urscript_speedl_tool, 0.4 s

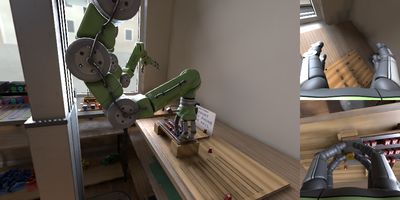R 168 322 569, 0 100 0, -26 0 97, 15, tips 19 -17 145, 18 14 145, -18 19 146, -18 -19 146. L 7 74 1281, 36 62 70, 93 -26 -25, 126, tips 18 74 147, 18 -74 147, -18 -74 147, -18 74 147. Base. Camera 425, 1 27 96, 100 -5 0

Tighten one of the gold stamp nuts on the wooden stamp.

speedl(in_tool([-0.011, -0.028, 0.002, 0.00, 0.01, -1.73]), a=5) # right
rq_move(194) # right
set_thumb([0.000, 0.000, 0.000]) # right
set_index([0.000, 0.003, 0.000]) # right
set_middle([0.000, 0.003, 0.003]) # right
set_ring([0.000, -0.004, 0.003]) # right
speedl(in_tool([0.000, 0.000, 0.000, 0.00, 0.00, 0.00]), a=5) # left
rq_move(0) # left
set_thumb([0.000, 0.000, 0.000]) # left
set_index([0.000, 0.000, 0.000]) # left
set_middle([0.000, 0.000, 0.000]) # left
set_ring([0.000, 0.000, 0.000]) # left
set_base([0.000, 0.000, 0.000])
